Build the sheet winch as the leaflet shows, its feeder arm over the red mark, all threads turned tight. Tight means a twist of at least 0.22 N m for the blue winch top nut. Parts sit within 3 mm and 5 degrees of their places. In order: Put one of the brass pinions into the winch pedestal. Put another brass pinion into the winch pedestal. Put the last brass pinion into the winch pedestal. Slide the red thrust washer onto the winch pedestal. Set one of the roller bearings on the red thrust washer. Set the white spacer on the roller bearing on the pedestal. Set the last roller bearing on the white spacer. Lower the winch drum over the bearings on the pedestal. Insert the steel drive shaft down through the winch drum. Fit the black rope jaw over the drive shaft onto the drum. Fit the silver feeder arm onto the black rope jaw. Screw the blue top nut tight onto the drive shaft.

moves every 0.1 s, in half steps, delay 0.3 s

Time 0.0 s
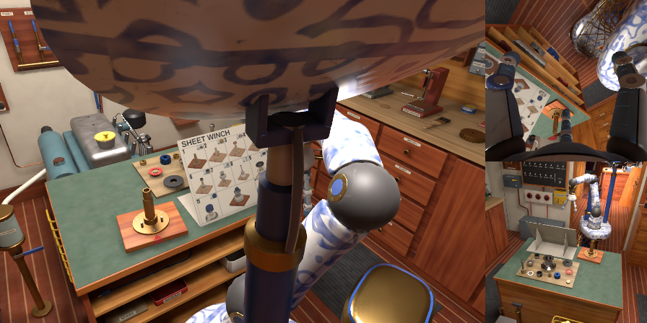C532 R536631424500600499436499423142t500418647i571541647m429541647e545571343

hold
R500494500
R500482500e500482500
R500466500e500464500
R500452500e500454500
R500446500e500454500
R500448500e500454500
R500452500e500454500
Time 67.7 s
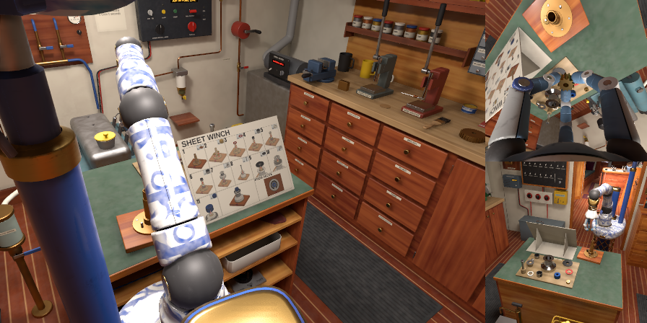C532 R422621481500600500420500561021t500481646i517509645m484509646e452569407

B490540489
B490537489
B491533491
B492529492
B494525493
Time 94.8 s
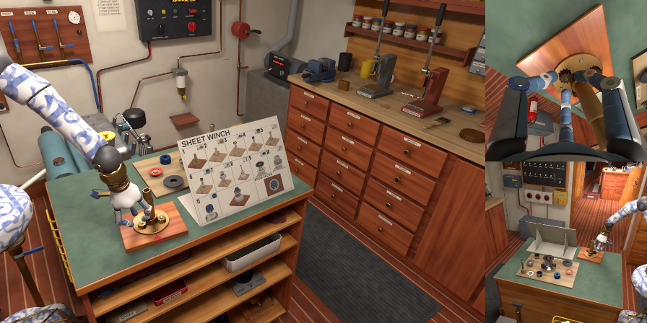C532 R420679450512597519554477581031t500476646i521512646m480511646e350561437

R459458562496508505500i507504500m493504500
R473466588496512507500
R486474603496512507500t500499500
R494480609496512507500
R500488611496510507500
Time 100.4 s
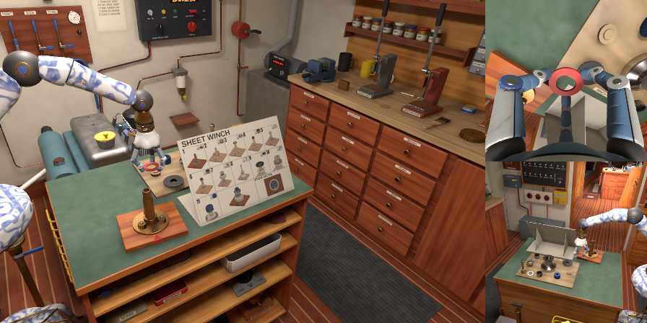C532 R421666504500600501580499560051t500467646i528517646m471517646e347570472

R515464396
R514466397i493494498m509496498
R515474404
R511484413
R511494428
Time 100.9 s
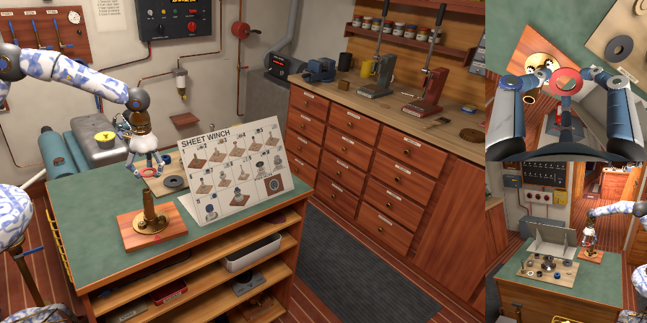C532 R426655478500600501580499560051t500467646i528517646m471517646e346563459

R508504444
R503512465
R499514483
R498510493i491496497m507495497
hold
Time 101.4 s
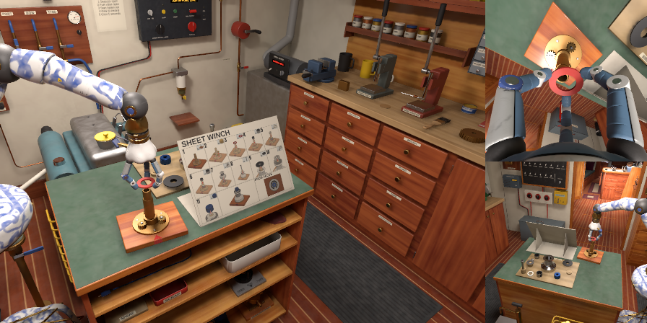C532 R429652460500600501580500560051t500467646i529516647m472517646e348561451

hold
hold
hold
hold
R495500496
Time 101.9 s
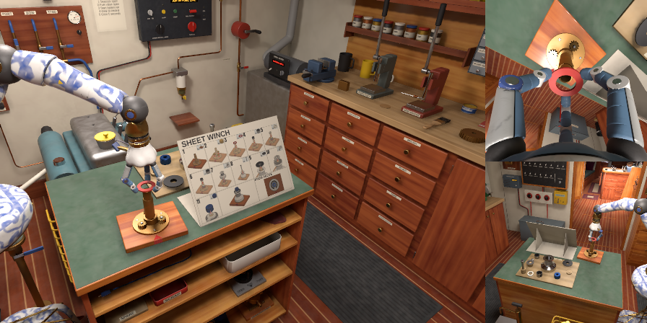C532 R429654459500600501580500560051t500467646i528517646m471516646e348561451

hold
Ri493494498m509496498
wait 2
R499510497
R499520497499500502500
R499538497
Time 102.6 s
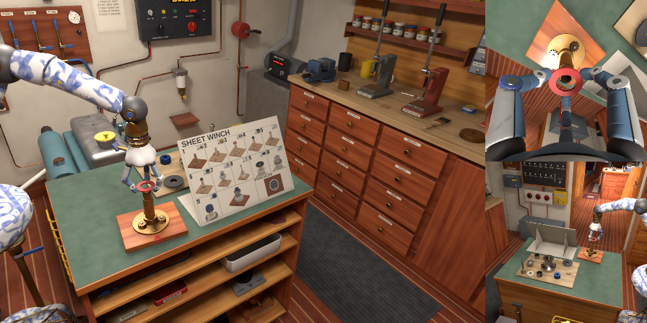C532 R429654459500600501580500560051t500467646i529516646m471517646e348561451

R499552497
R497554497
R497552497
R497554497
R497560497
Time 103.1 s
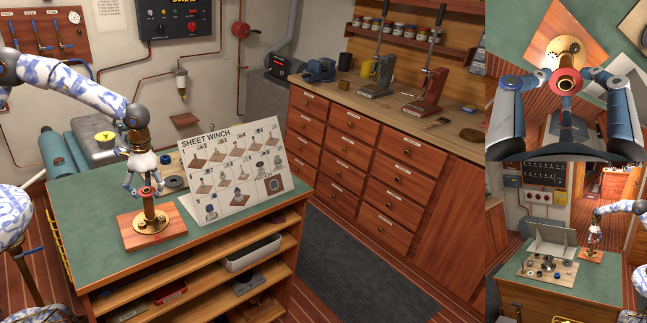C532 R429661459499600500580501560051t500467646i529516647m471517646e351564452

R497560497i491496497m507495498
R497554497
R499538497
R499526497t500505499i494496499m506497499
R497512497t500502500i498498500m502499500
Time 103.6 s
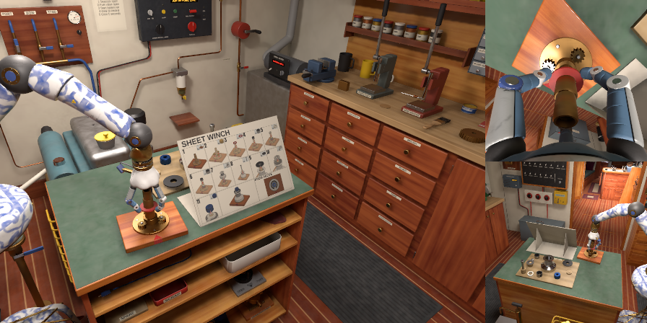C532 R429675459499600500580501560051t500467646i529516647m471517646e356569453

R497504497t500499500i501500500m500501500
Rt500499500i501500500m499501500
Rt500498500i502501500
Rt500498500m498501500
hold
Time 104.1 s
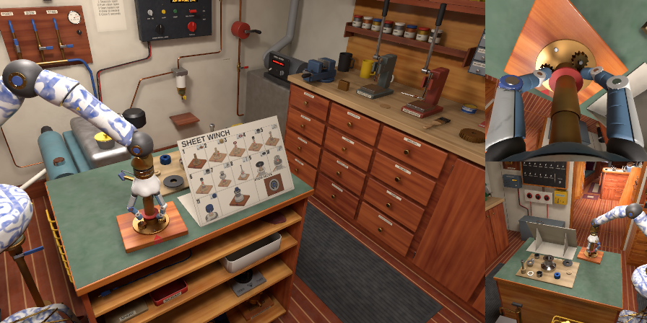C532 R429681459499600500580501560053t500466647i529517647m470517647e358571453

Ri502501500
hold
hold
R497492497
R497480497
R497458497
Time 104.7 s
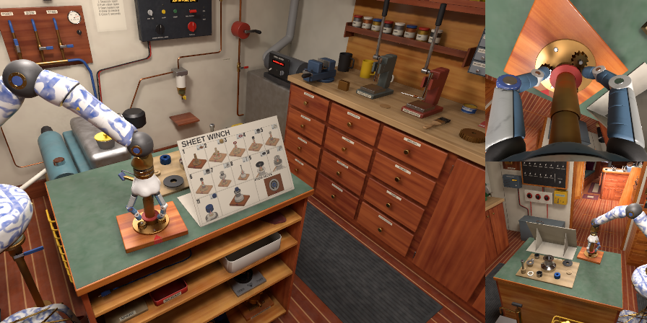C532 R429681459499600500580501560058t500463647i532518647m468518647e358571453

R497438497t500499500
R497416497
R497402497
R487402500
R473414506
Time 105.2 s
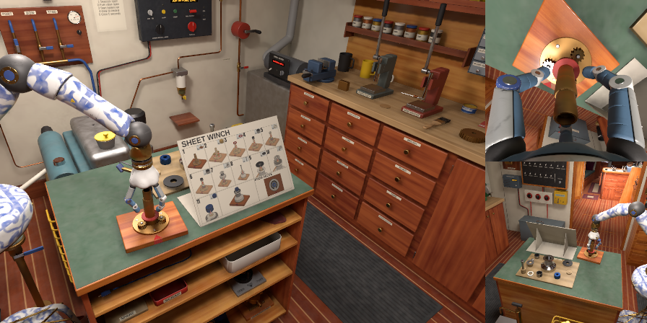C532 R429671459499600500580500560059t500463647i532519647m468518647e355567452

R450430517e474488523
R428444527t500503500i497498500m503499500
R407462533i496498499m504498499
R398476536t500506499i492495498m508496498
R393488539t500501500i498499500m501499500
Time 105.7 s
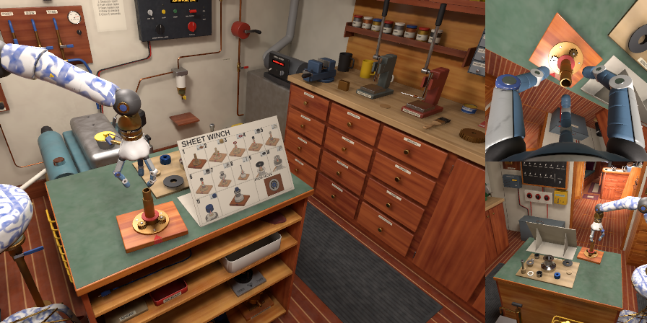C532 R422649462499600501580500560059t500462647i532519647m468518647e343558451

R392498541i501501500
R390504540t500499501i503502501
R390508540
R392512541
R392516541502500501500
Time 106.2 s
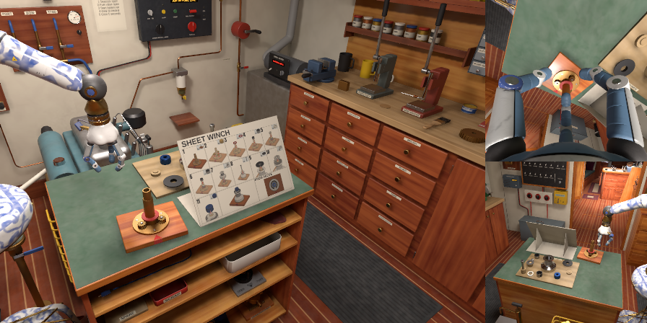C532 R398644472500600500580500560050t500466646i528516646m472516646e322547447

R393518539
R393520539
R394522541
R394524541
R393526539
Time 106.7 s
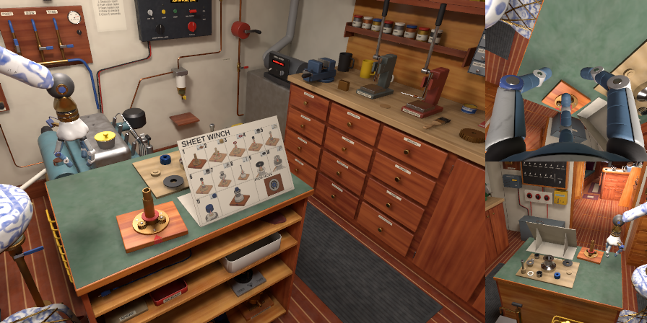C532 R371648482500600501580499560052t500466647i529517647m471517647e307544438

R393526539
R402526537
R409524535
R423522530
R438516522
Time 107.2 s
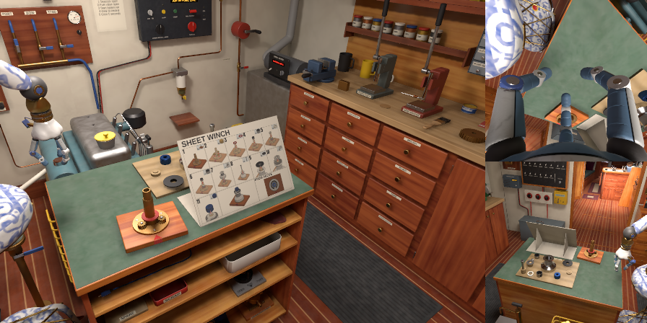C532 R342655494501600500580499560052t500466647i529517647m471517647e301543434

R458512514
R472508508
hold
hold
hold
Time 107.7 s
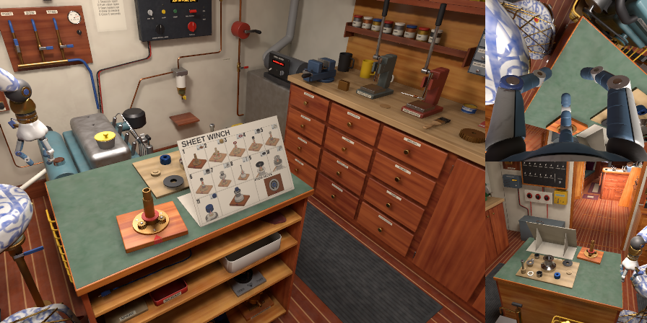C532 R326659500500600500580500560052t500466647i529517647m471517647e300543436

hold
B499498501
B496493502
B493488503
B491483505
